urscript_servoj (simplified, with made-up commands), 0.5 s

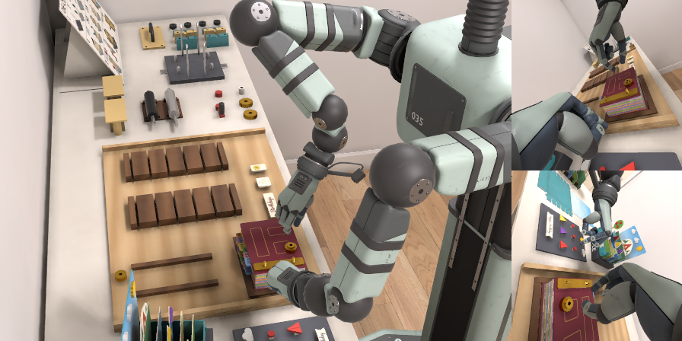R joints 108 17 46 144 60 58 0, 353 -104 136, 10 -9 -99, 89 45 5, 9, tips 13 24 103, 13 55 104, 5 37 61, -8 34 54. L joints 104 -1 -3 93 -57 -5 -60, 426 15 100, -21 -31 -93, -30 92 -25, 0, tips 18 -36 68, 15 -38 104, 5 -36 63, -8 -34 56. Torso joints 814. Base. Camera 905 812 1087, -36 -71 -60, -89 45 1
right: servoj([1.8765, 0.2993, 0.8104, 2.5095, 1.0448, 1.0171, -0.0076])
right: rq_move(227)
right: set_thumb([0.013, 0.024, 0.103])
right: set_index([0.013, 0.055, 0.104])
right: set_middle([0.005, 0.037, 0.061])
right: set_ring([-0.008, 0.034, 0.054])
left: servoj([1.8188, -0.0137, -0.0457, 1.6257, -0.9907, -0.0919, -1.0389])
left: rq_move(255)
left: set_thumb([0.018, -0.036, 0.068])
left: set_index([0.015, -0.038, 0.104])
left: set_middle([0.005, -0.036, 0.063])
left: set_ring([-0.008, -0.034, 0.056])
set_torso([0.814])
set_base([0.000, 0.000, 0.0000])

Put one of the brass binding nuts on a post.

right: servoj([1.5495, 0.8960, 1.1301, 2.5049, 0.6843, 0.8937, -1.2712])
right: rq_move(186)
right: set_thumb([0.013, 0.016, 0.104])
right: set_index([0.013, 0.063, 0.105])
right: set_ring([-0.009, 0.034, 0.055])
left: servoj([1.8184, -0.0132, -0.0460, 1.6242, -0.9912, -0.0931, -1.0382])
left: set_thumb([0.019, -0.037, 0.068])
left: set_index([0.014, -0.039, 0.104])
set_base([0.000, 0.000, 0.0001])
